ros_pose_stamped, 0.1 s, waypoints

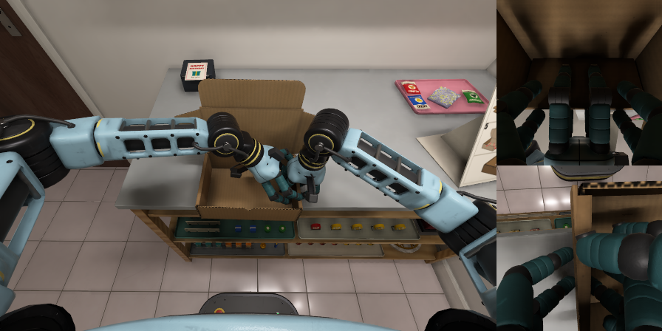R 405 -120 832, 1 9 -100, 4 100 9, 7, tips 18 -13 129, 19 11 129, -19 11 129, -19 -11 130. L 406 -100 876, -2 -68 -73, 100 -3 0, 78, tips 19 48 131, 19 -47 131, -19 -48 131, -19 47 131. Base. Head 1 55. Camera 122 1 1341, 58 1 -82, 1 -100 0
right_pose: {position: {x: 0.4055, y: -0.1197, z: 0.8317}, orientation: {x: 0.021, y: 0.999, z: 0.045, w: 0.004}}
right_gripper: {position: 0.0073}
right_thumb: {thumb_x: 0.0185, thumb_y: -0.0126, thumb_z: 0.1291}
right_index: {index_x: 0.0186, index_y: 0.0109, index_z: 0.1288}
right_middle: {middle_x: -0.0186, middle_y: 0.0115, middle_z: 0.1291}
right_ring: {ring_x: -0.0186, ring_y: -0.0115, ring_z: 0.1295}
left_pose: {position: {x: 0.4056, y: -0.0998, z: 0.8759}, orientation: {x: 0.669, y: 0.646, z: -0.263, w: 0.256}}
left_gripper: {position: 0.0784}
left_thumb: {thumb_x: 0.0187, thumb_y: 0.0476, thumb_z: 0.1311}
left_index: {index_x: 0.0186, index_y: -0.0470, index_z: 0.1312}
left_middle: {middle_x: -0.0186, middle_y: -0.0478, middle_z: 0.1310}
left_ring: {ring_x: -0.0186, ring_y: 0.0475, ring_z: 0.1311}
base: {forward: 0.0000, left: 0.0000, turn_left: 0.000}
head: {pan: 0.010, tilt: 0.954}

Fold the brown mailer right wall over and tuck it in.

right_pose: {position: {x: 0.4062, y: -0.1200, z: 0.8327}, orientation: {x: 0.020, y: 0.999, z: 0.045, w: 0.003}}
right_gripper: {position: 0.0178}
right_thumb: {thumb_x: 0.0184, thumb_y: -0.0179, thumb_z: 0.1294}
right_index: {index_x: 0.0186, index_y: 0.0162, index_z: 0.1289}
right_middle: {middle_x: -0.0186, middle_y: 0.0169, middle_z: 0.1293}
right_ring: {ring_x: -0.0186, ring_y: -0.0162, ring_z: 0.1298}
left_pose: {position: {x: 0.4055, y: -0.0997, z: 0.8617}, orientation: {x: 0.673, y: 0.651, z: -0.253, w: 0.244}}
left_gripper: {position: 0.0787}
left_thumb: {thumb_x: 0.0187, thumb_y: 0.0472, thumb_z: 0.1311}
left_index: {index_x: 0.0186, index_y: -0.0469, index_z: 0.1312}
left_middle: {middle_x: -0.0186, middle_y: -0.0462, middle_z: 0.1322}
left_ring: {ring_x: -0.0186, ring_y: 0.0483, ring_z: 0.1324}
head: {pan: 0.001, tilt: 0.952}
